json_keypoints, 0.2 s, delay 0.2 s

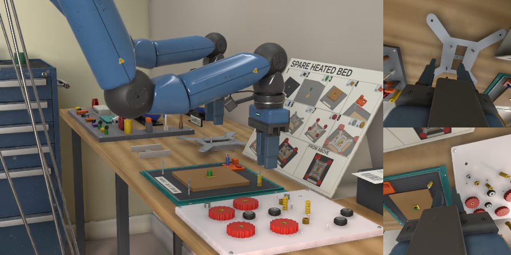R 530 -194 68, 0 0 -100, 0 -100 0, 22. L 628 307 67, 0 0 -100, -2 -100 0, 54. Base. Camera -97 -1289 405, 37 91 -20, 93 -38 0
{"right": {"points": [529.7, -193.9, 188.0, 529.8, -172.5, 68.1, 529.7, -214.7, 68.0]}, "left": {"points": [627.6, 306.9, 187.4, 627.0, 269.9, 67.5, 628.3, 343.6, 67.4]}, "base": [0.0, 0.0, 0.000]}

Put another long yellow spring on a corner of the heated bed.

{"right": {"points": [509.9, -279.7, 186.6, 509.8, -258.5, 66.6, 509.6, -300.7, 66.6]}, "left": {"points": [627.6, 306.6, 187.5, 627.0, 269.7, 67.6, 628.3, 343.4, 67.5]}, "base": [0.0, -0.1, 0.000]}
